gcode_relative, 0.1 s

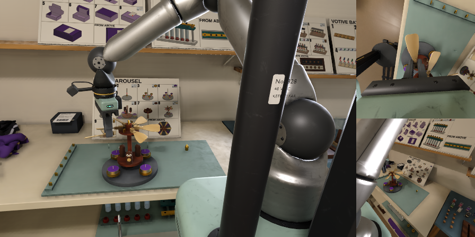R 373 393 984, 3 0 -100, 94 33 2, 10. Camera -304 291 1295, 92 -17 -36, -16 -99 4

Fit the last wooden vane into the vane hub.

G91 G1 X2.6 Y-11.1 Z7.6 A0.0 B0.4 C9.4 S7.4
